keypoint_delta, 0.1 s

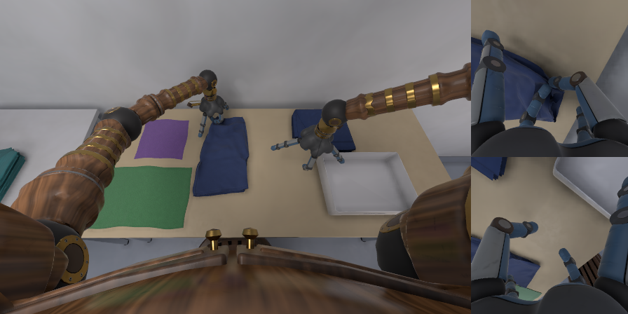R 310 739 391, 0 100 -1, -22 -1 -98, 70, tips 0 -45 179, 146 0 158, 0 45 179, -146 0 157. L -121 860 686, 0 100 0, -81 0 59, 0, tips 0 11 174, 124 0 174, 0 -7 172, -116 0 177. Base. Camera 1704, 0 89 46, 100 0 0

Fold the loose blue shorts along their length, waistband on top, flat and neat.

R500500500501500504499500496t500500500i500500500m500500501r500500500 L495506502500500501500500501t500481487i506500496m500525480r500500500 B500500500
